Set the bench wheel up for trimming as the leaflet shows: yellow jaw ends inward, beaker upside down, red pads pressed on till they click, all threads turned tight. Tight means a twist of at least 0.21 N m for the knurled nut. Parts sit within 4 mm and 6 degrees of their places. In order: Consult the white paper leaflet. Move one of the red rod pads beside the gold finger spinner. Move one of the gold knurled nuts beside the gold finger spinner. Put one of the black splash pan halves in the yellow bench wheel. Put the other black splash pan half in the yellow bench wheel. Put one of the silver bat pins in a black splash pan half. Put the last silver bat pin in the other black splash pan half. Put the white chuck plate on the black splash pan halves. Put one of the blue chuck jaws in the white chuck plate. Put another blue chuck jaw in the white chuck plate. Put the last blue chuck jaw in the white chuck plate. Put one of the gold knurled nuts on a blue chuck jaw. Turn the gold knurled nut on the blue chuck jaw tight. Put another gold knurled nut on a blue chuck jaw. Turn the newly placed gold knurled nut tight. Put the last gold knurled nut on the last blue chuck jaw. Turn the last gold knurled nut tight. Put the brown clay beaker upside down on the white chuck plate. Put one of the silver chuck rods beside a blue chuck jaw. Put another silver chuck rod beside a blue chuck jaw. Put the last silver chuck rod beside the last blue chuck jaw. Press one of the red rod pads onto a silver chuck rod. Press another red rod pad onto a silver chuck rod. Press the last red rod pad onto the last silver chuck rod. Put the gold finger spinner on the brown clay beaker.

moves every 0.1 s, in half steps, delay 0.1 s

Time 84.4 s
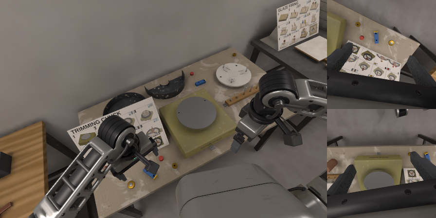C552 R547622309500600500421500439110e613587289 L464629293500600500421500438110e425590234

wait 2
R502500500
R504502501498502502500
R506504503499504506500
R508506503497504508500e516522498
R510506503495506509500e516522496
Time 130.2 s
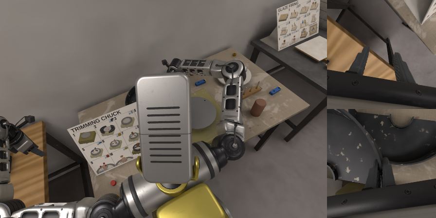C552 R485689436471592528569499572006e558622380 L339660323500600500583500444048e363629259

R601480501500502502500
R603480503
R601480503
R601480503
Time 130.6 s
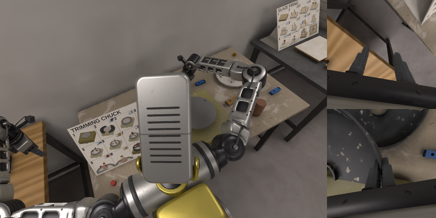C552 R507685436471591528569499572006e576625372 L339660323500600500583500444048e363629259

R597482502
R591488503
R571502501
R549518502
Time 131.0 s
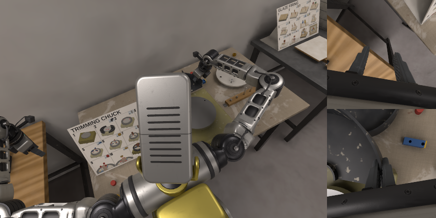C552 R526683437471591528569499572006e587630365 L339660323500600500583500444048e363629259

R524536501
R510546501
R502532498
R500510498
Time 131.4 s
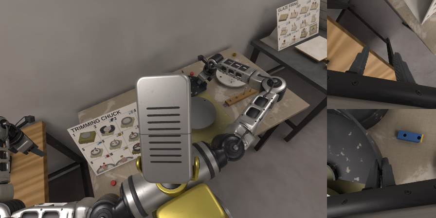C552 R530691437472592528570499572006e588633364 L339660323500600500583500444048e363629259

R498498500
hold
R501500496
R511502472499500504500
R524504447499498504500
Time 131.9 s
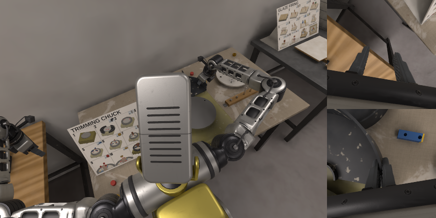C552 R530691436472592528570499572006e590634362 L339660323500600500583500444048e363629259

R530504434
R532502432
R532500432
R528500434498498502500
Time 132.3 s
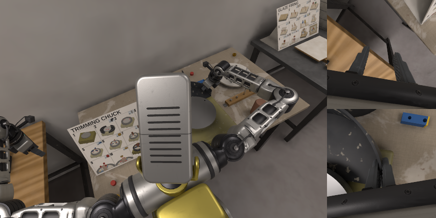C552 R536692422470591528569500572006e600641350 L339660323500600500583500444048e363629259

R514500454498490502500
R497500476498482502500
R476500501498472502500
R460500515500466502500
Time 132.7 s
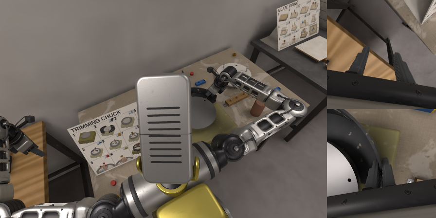C552 R538692414468591525562501579006e602644347 L339660323500600500583500444048e363629259

R452500520500462502500
R452500518500462502500
R450498516500462502500
R449498512500462500500e460468547
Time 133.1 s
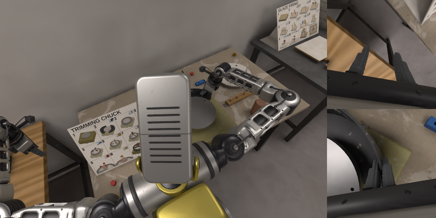C552 R528692418462591514537501593006e595638357 L339660323500600500583500444048e363629259

R448498506500460500500
R448498502500460502500
R447500499498462502500
R447498497498462502500
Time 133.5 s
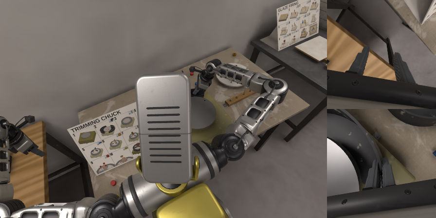C552 R517692420459591503508500600006e586633366 L339660323500600500583500444048e363629258

R448498490500462500500
R450500486500462500500
R452500484498462500500
R451500480498462502500
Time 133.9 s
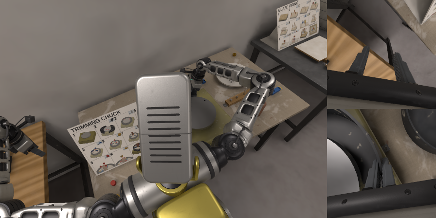C552 R506692417461591491479500598006e577631373 L339660322500600500583500444048e363629258

R453498478498462502500
R454498473498462500500e455490524
R456498471498460500500
R460498467500460500500
